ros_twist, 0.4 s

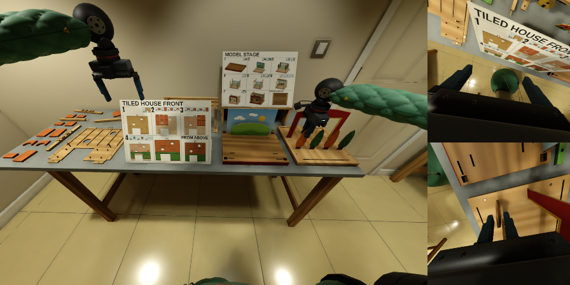R 651 -500 102, 0 0 -100, 99 -12 0, 22. L 687 275 299, 0 0 -100, 0 -100 0, 110. Base. Camera 145 -9 518, 75 -7 -65, -9 -100 0

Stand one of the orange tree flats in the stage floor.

right_twist: {linear: {x: 0.000, y: 0.001, z: 0.005}, angular: {x: 0.00, y: 0.00, z: 0.00}}
right_gripper: {position: 0.000}
left_twist: {linear: {x: 0.000, y: 0.000, z: 0.000}, angular: {x: 0.00, y: 0.00, z: 0.00}}
left_gripper: {position: 0.110}
cmd_vel: {linear: {x: 0.000, y: 0.000}, angular: {z: 0.000}}
